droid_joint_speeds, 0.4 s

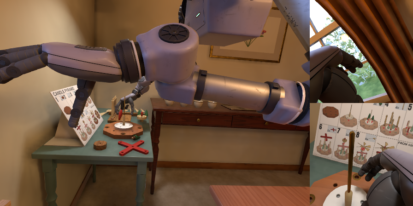R joints -26 51 95 86 -31 -11, 349 -440 117, 1 46 -89, 100 -1 0, 74, tips 15 2 124, 25 91 126, 5 91 126, -11 40 66, -27 38 59. L joints -36 23 134 -29 -33 60, 388 333 342, 61 -1 -79, -77 -26 -58, 96, tips 15 12 123, 26 -105 124, 5 -106 125, -16 -106 122, -40 -102 103. Torso joints 679. Base. Camera 225 601 406, -6 -98 -20, -100 4 7

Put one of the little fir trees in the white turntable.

[-0.23, -0.30, 0.14, -1.57, 0.29, 1.56, 0.23, 0.000, 0.000, 0.000, 0.000, 0.000, 0.000, 0.000, 0.000, 0.000, 0.000, 0.000, 0.000, 0.000, 0.000, 0.000, 0.00, 0.00, 0.00, 0.00, 0.00, 0.00, 0.00, 0.000, 0.000, 0.000, 0.000, 0.000, 0.000, 0.000, 0.000, 0.000, 0.000, 0.000, 0.000, 0.000, 0.000, 0.000, 0.000, 0.000, 0.000, 0.000]
